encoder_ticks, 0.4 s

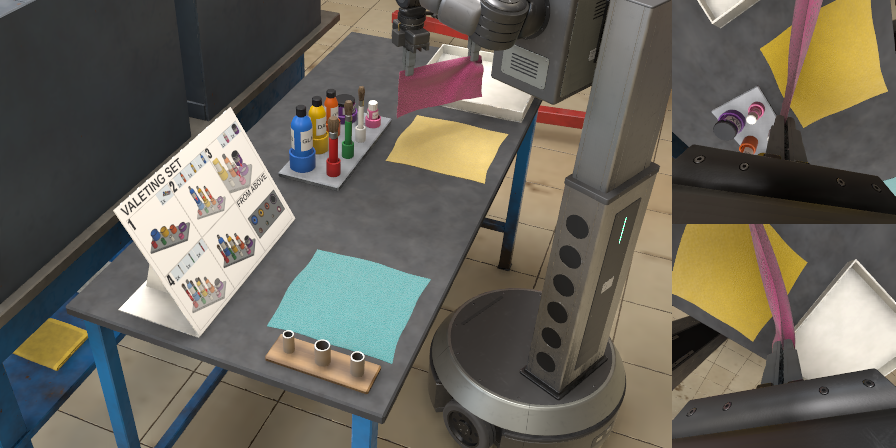R joints 104 7 -109 125 -68 2 131, 379 -66 197, 0 0 -100, 97 -26 0, 3. L joints 105 17 -113 120 -67 3 86, 432 125 197, 0 0 -100, -96 26 0, 2. Torso joints 803. Base. Camera -853 1484 1110, 60 -52 -60, -65 -76 0
3233,2122,803,3466,1278,2071,3541,3,3240,2237,764,3412,1282,2084,3025,2,803,0,0,2048

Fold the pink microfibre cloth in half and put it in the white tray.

3233,2122,803,3467,1277,2070,3543,5,3240,2238,764,3414,1282,2083,3025,1,803,0,0,1896
